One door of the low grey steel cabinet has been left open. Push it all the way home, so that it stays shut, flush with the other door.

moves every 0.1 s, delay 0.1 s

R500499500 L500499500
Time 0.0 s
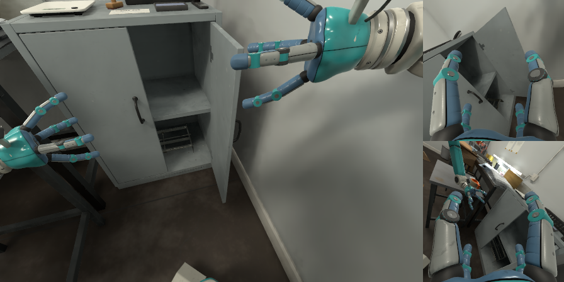C545 R512523313405517526529519594126t500427623i572500623m500572623r428500623e565534230 L426567325571508570569477432126t500573623i573500623m500427623r427500623e361506251

Lt500493503i496500502m500504502r504500502
Lt500469509i483500506m500517506r517500506
Lt500441506i464500509m500536509r536500509
Lt500423491i454500506m500546506r546500506
Lt500433480i458500502m500542502r542500502
Li473500499m500527499r527500499
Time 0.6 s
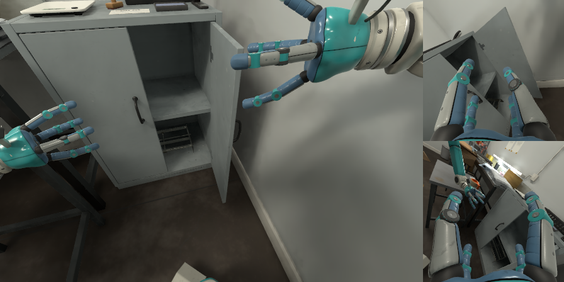C545 R512523313405517526529519594126t500427623i572500623m500572623r428500623e565534230 L426567325571508570569477432050t500519631i545500632m500455632r455500632e361506251

hold
hold
L501498500
L509494504500500502500t500496497m500503500
L519490510499501505500
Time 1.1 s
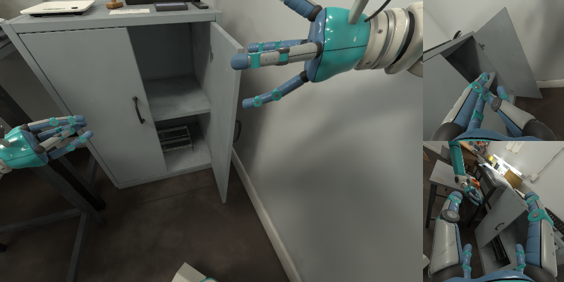C545 R512523313405517526529519594126t500427623i572500623m500572623r428500623e565534230 L426566325571508570569477432000t500482615i518500631m500477632r482500631e361506251

L529485516498501507500m500505499
L536481520498502509500m500508498
L540477522498504510500m500507498
L542475523498505511500m500505499
L543475522497505510500m500505499
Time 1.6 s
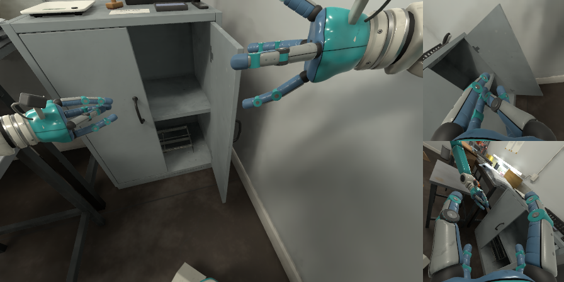C545 R512523313405517526529519594126t500427623i572500623m500572623r428500623e565534230 L443559334572520567569485429000t500482615i518500631m500477631r482500631e363509254

L544475522497505510500
L545475521497505510500t500497497m500505499
L545474520496505509500e526523537
L545473519496503509500t500495495e530520544
L544474519496501509500t500494493e535518546
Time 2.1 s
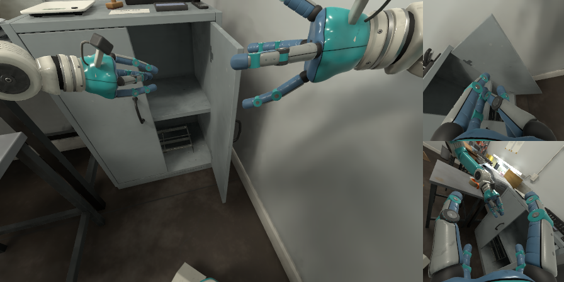C545 R512523313405517526530519594126t500427623i572500623m500572623r428500623e565534230 L468545345573536558564494423000t500482615i518500631m500477631r482500631e374522267

L544472518496500509500t500494494e541514549
L544471518496499509500t500494494
L543470517496498509500t500494494
L544470517496497510500t500495496m500504499
L546472517496497511500t500494494
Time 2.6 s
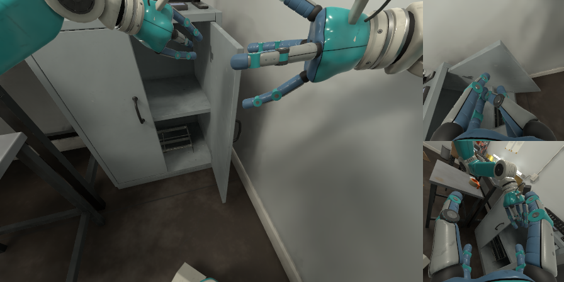C545 R512523313405517526530519594126t500427623i572500623m500572623r428500623e565534230 L492531356565552555565500424000t500481613i518500631m500476631r482500631e398529294

L546475517495497512500t500495495
L547481517494498514500t500494494m500505499
L548489517493499516500t500496496
L542502515492501516500t500497497
L535513513492502514500t500496496
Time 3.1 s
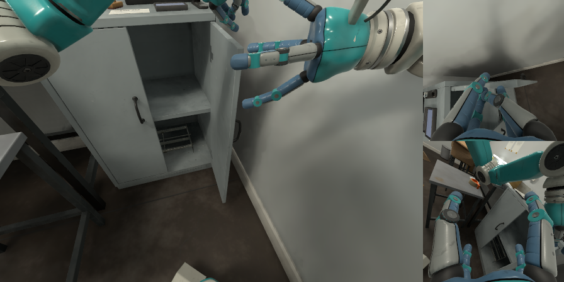C545 R512523313405517526530519594126t500427623i572500623m500572623r428500623e565534230 L518521365547572552567509426000t500481613i518500631m500476631r482500631e432517318

L527520511493502511500t500497497
L520522508494501509500t500496496
L513519505496500507500t500497497
L508513503498500504500t500496496e512494501
L504507501499500502500t500497497m500505498
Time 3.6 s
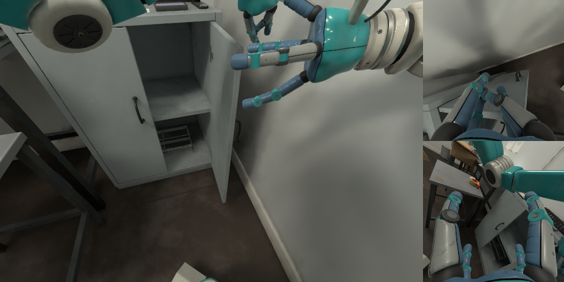C545 R512523313405517526530519594126t500427623i572500623m500572623r428500623e565534230 L531532371531586541563514424000t500481613i518500631m500476631r482500631e452509321

Lt500496496
Lt500497497m500505498
Lt500497497m500502500
hold
hold
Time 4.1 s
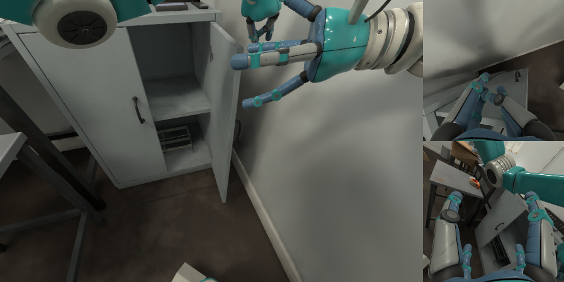C545 R512523313405517526529519594126t500427623i572500623m500572623r428500623e565534230 L532534371529587540563515423000t500481613i518500631m500477630r482500631e453508322

L499497499t500497496
Lt500497497
hold
hold
L500506499
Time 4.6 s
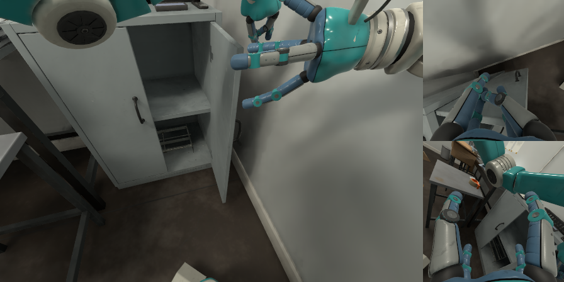C545 R512523313405517526529519594126t500427623i572500623m500572623r428500623e565534230 L532533371529587540563515423000t500481612i518500631m500476631r482500631e453508322

L499513499
L497516499t500497497
L494514498
L487509495500499500500
L480502493501498500500
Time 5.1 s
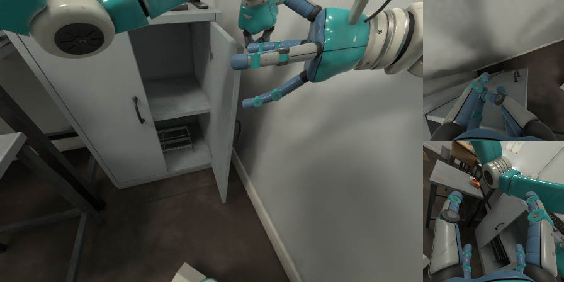C545 R512523313405517526529519594126t500427623i572500623m500572623r428500623e565534230 L531540371529587540563514423000t500481612i518500631m500476631r482500631e451511320

L474500492501497500500
L470499491501497500500
L466499492501496500500
L461499494502495500500e465507496
L457499496502494501500
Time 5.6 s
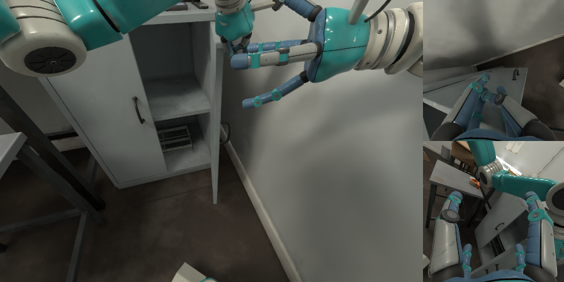C545 R512523313405517526529519594126t500427623i572500623m500572623r428500623e565534230 L516541367527586543567516427000t500481612i518500631m500476631r482500630e438517318

L454499498502493501500
L454499503502492501500
L453499507503492502500
L455499511503492502500
L456499514503492502500t500498498e470495494
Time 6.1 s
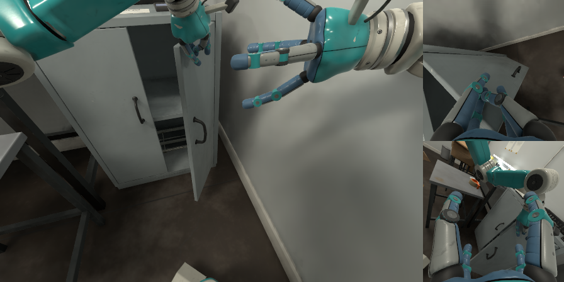C545 R512523313405517526529519594126t500427623i572500623m500572623r428500623e565534230 L494541368520585549575519436000t500481612i518500631m500476631r482500630e418519314

L458499519503492502500t500497497m500503499
L460499523503493502500t500498498
L463499525502493502500t500497497
L467499526502494502500t500498498
L471499526502495502500t500497497
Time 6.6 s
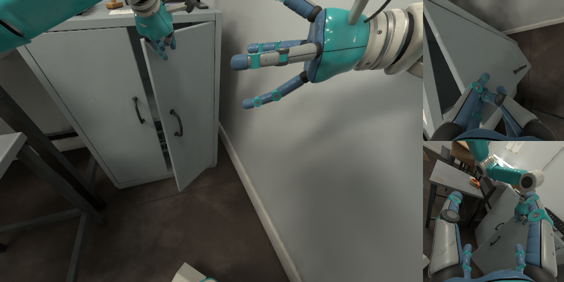C545 R512523313405517526529519594126t500427623i572500623m500572623r428500623e565534230 L469542380509582556583526450000t500481612i518500631m500477630r482500630e405517312

L475499526502496502500t500498498e493491504
L479499525502497501500t500497497
L483498523502497501500t500498498
L486498521t500497497
L488498519501498501500t500498498
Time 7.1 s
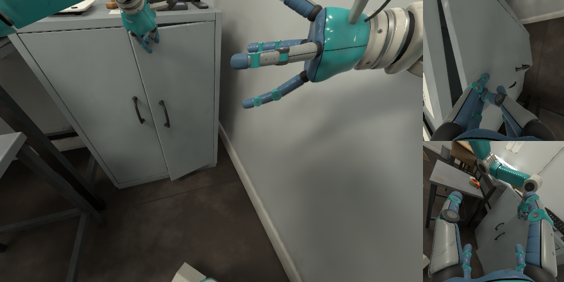C545 R512523313405517526529519594126t500427623i572500623m500572623r428500623e565534230 L457542393503581559585529457000t500480612i518500631m500477630r482500630e403512314

L490499517t500497497
L492499515501499501500t500498498
L494499512t500497498
L495498510t500498498
L496498509
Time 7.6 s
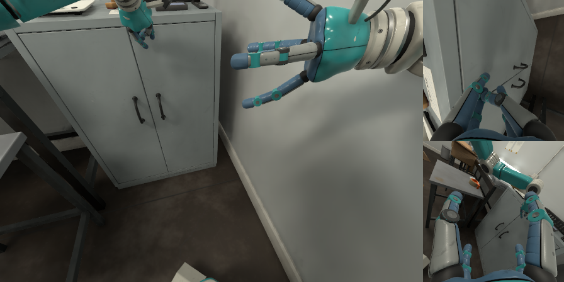C545 R512523313405517526529519594126t500427623i572500623m500572623r428500623e565534230 L451542403499580561586532460000t500480612i518500631m500477630r482500630e405510316

L497498508500499500500
L498499507
L498499506t500497497
Lt500498498m500502500
Lt500497497
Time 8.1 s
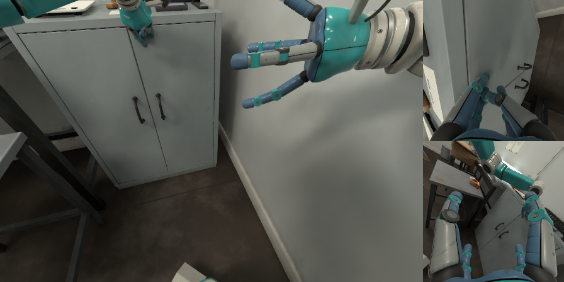C545 R512523313405517526529519594126t500427623i572500623m500572623r428500623e565534230 L449542408499580560586532460000t500481612i518500631m500479630r482500630e407509318

R500499500
Lm500501501
L499499502t500497497
L501499493m500501500
L504500482t500497497m500502500
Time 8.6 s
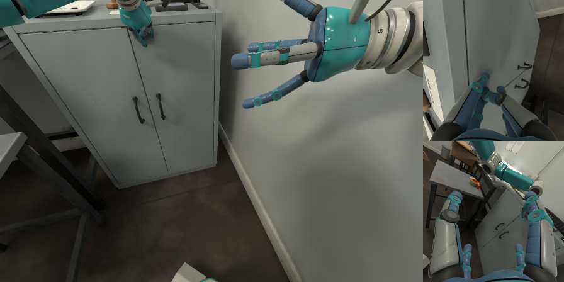C545 R512523313405517526529519594126t500427623i572500623m500572623r428500623e565534230 L449542408498580560586532460000t500482613i518500631m500480630r482500630e407509318

L506501469t500497496m500502499
L506501461t500498497m500501499e483508485
L505503457t500497497
L504505456t500498498
L502505458t500498498
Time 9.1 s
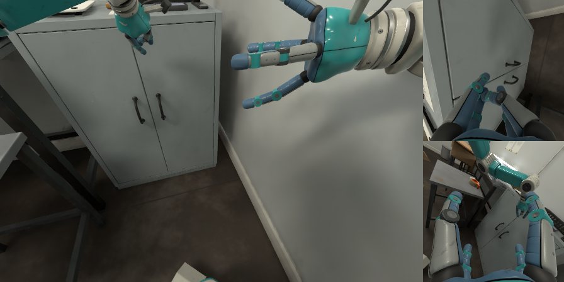C545 R512523313405517526529519594126t500427623i572500623m500572623r428500623e565534230 L452543391499579561586532460000t500481611i518500631m500477630r482500630e399513311

L501506460t500498498m500502500
L500506467
L500504475e491504490
L500501487
hold
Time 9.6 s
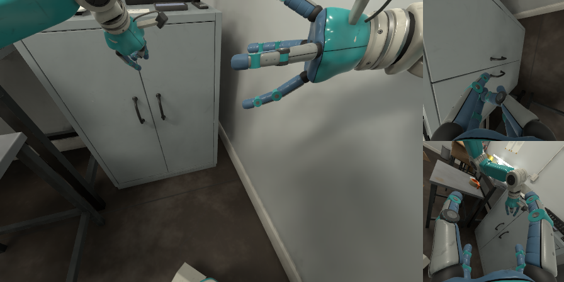C545 R512523313405517526529519594126t500427623i572500623m500572623r428500623e565534230 L453547371499579561586532460000t500481611i518500631m500476631r482500630e393518302

Lm500503500
hold
Lt500497498
hold
Lm500506499
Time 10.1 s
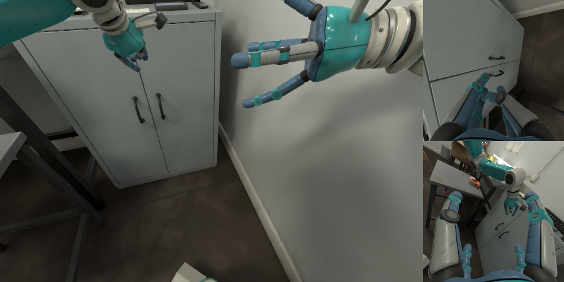C545 R512523313405517526529519594126t500427623i572500623m500572623r428500623e565534230 L453546370499580560586532460000t500481611i518500631m500476631r482500630e392518302

Lt500498498
Lm500506499
Lm500505499
hold
hold
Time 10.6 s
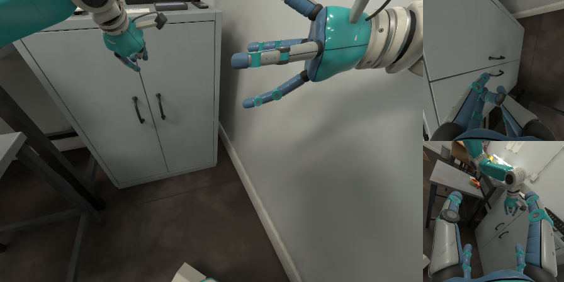C545 R512523313405517526529519594126t500427623i572500623m500572623r428500623e565534230 L453546371499580560586532460000t500481612i518500631m500476631r482500630e392518302

Lt500498498
hold
Lm500504498
Lt500499498
Lm500501499
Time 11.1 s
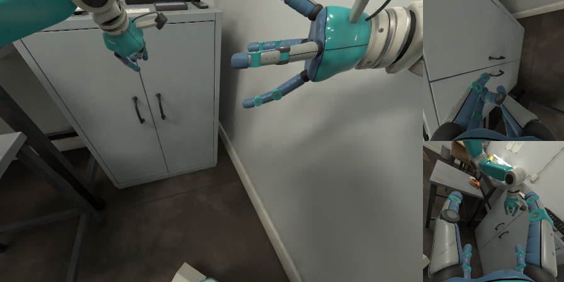C545 R512523313405517526529519594126t500427623i572500623m500572623r428500623e565534230 L453546371499580560586532460000t500481612i518500631m500477631r482500630e392518302

Lt500499498m500501500
hold
Lt500498498
Lt500498499
hold
Lm500503500
hold
hold
Lt500498498
hold
hold
hold
hold
hold
hold
hold
hold
Lt500499499
Lt500498498
hold
Lt500499498m500503499
Lt500498498
hold
Lt500499499
Lt500498499
hold
Lt500498498
Lt500499498
hold
Lt500499499
Lt500498499
Lt500499499
Lt500498498
hold
Lt500499499m500503500
hold
hold
Lt500498498
hold
Lt500498499m500506498
Lt500498498m500503499
hold
Lt500499498
hold
Lt500499499
hold
Lm500503500
hold
hold
Lt500498498
Lm500506498
Lm500504499
hold
Lm500502500
Lt500499499
hold
hold
Lt500498498
Lt500499499
Lt500498498
hold
hold
Lt500499499
hold
hold
Lt500498498
Lt500499499
Lt500498498
hold
Lt500499499
Lt500498499
Lt500499499
Lt500498498
hold
hold
Lt500499499
hold
hold
hold
hold
hold
hold
hold
hold
hold
hold
hold
hold
hold
hold
hold
hold
Lm500503499
hold
Lt500499499
hold
hold
hold
hold
hold
hold
hold
hold
hold
hold
hold
Lt500499498
hold
Lt500499499
Lt500498499
hold
Lm500503500
hold
hold
hold
hold
hold
Lm500506498
Lm500503499
hold
Lt500499499
done
